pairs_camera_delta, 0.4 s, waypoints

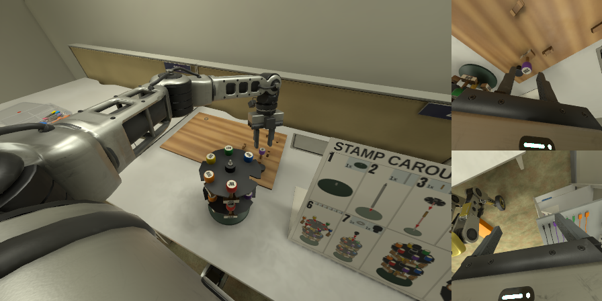R 496 399 -120, 0 71 70, 85 37 -37, 110. L 141 -25 570, 5 86 51, 98 -14 14, 43. Base. Head 31 45. Camera 482, 0 -71 -70

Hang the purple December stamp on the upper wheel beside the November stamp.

L: position x=+0 y=+21 z=+14 rotation rx=+0.1 ry=-0.3 rz=-0.3 | head pan=-0.1 tilt=+0.0
